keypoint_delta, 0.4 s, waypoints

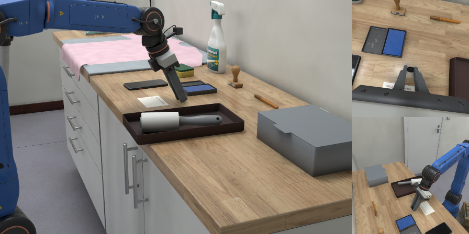R 14 483 1535, 38 91 15, 37 0 -93, 23. Camera 499, 0 34 94, 100 0 0

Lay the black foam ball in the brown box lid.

R500480500502500494497500505
